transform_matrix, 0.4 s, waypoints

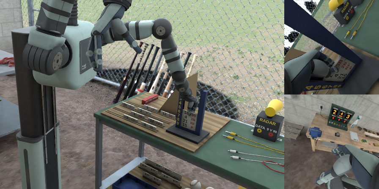R 399 -426 600, 47 -6 -88, -70 -63 -33, 81, tips 13 -10 103, 18 89 104, 3 90 105, -11 90 102. L 530 385 131, -1 0 -100, -48 -88 0, 2, tips 13 -32 105, 16 -47 105, 4 -46 104, -10 -45 102. Base. Camera 600 -1020 766, -22 90 -37, 96 26 7
right matrix: 0.536 -0.698 0.475 0.399 -0.772 -0.633 -0.060 -0.426 0.342 -0.335 -0.878 0.600; gripper: 0.081; thumb: 0.013 -0.010 0.103; index: 0.018 0.089 0.104; middle: 0.003 0.090 0.105; ring: -0.011 0.090 0.102
left matrix: 0.876 -0.483 -0.006 0.530 -0.483 -0.876 0.005 0.385 -0.008 -0.001 -1.000 0.131; gripper: 0.002; thumb: 0.013 -0.032 0.105; index: 0.016 -0.047 0.105; middle: 0.004 -0.046 0.104; ring: -0.010 -0.045 0.102
base: 0.000 0.000 0.000

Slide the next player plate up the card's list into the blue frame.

right matrix: 0.535 -0.697 0.477 0.398 -0.772 -0.633 -0.060 -0.425 0.344 -0.336 -0.877 0.601
left matrix: 0.876 -0.482 -0.005 0.530 -0.482 -0.876 0.005 0.384 -0.006 -0.002 -1.000 0.133; gripper: 0.006; thumb: 0.014 -0.029 0.105; index: 0.019 -0.049 0.105; middle: 0.004 -0.047 0.104; ring: -0.010 -0.046 0.102
